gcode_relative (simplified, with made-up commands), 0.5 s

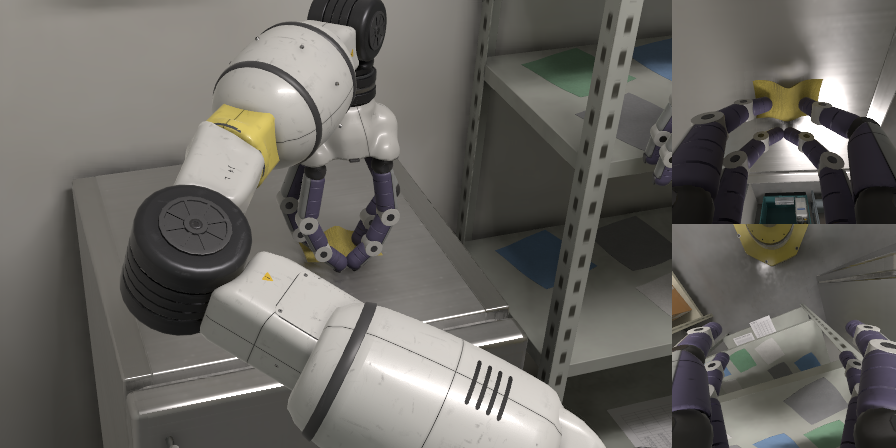R 571 0 1032, 0 0 -100, 17 99 0, 202, tips 29 -117 235, 29 116 235, -29 116 235, -29 -116 235. L 642 554 877, -8 0 -100, 11 -99 0, 42, tips 30 36 234, 29 -32 234, -29 -11 236, -29 11 236. Camera -634 766 1768, 82 -13 -55, -14 -99 3

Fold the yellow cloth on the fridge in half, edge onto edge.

T2 G91 G1 X0.0 Y0.0 Z0.0 A0.0 B0.0 C0.0 S0.0
T2 M100 (thumb) 0.0 -21.1 -6.8
T2 M100 (index) 0.0 29.2 -11.0
T2 M100 (middle) 0.0 26.4 -14.5
T2 M100 (ring) 0.0 -26.7 -14.8
